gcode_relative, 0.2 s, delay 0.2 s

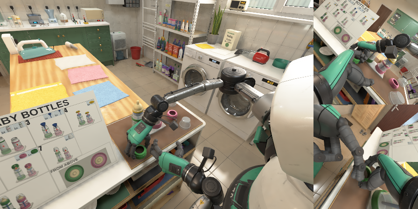R 457 -27 889, 1 0 -100, 18 98 1, 52, tips 15 12 125, 24 79 126, 6 79 125, -10 40 65, -21 39 59. L 365 -85 958, 60 -73 -34, -77 -63 0, 70, tips 15 -4 125, 24 -89 126, 6 -90 126, -10 -40 66, -21 -39 60. Base. Camera 198 234 1420, 46 -64 -61, -78 -62 6

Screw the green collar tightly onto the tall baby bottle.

T1 G91 G1 X-0.1 Y0.9 Z9.6 A0.0 B0.0 C1.0 S35.4
T1 M100 (thumb) 0.2 1.2 -0.2
T1 M100 (index) -0.1 -2.9 -0.3
T1 M100 (middle) 0.0 -2.8 -0.5
T1 M100 (ring) 0.0 0.0 -2.2
T1 M100 (little) 0.4 0.3 -1.7
T2 G91 G1 X0.0 Y0.0 Z0.0 A0.0 B0.0 C0.0 S70.6
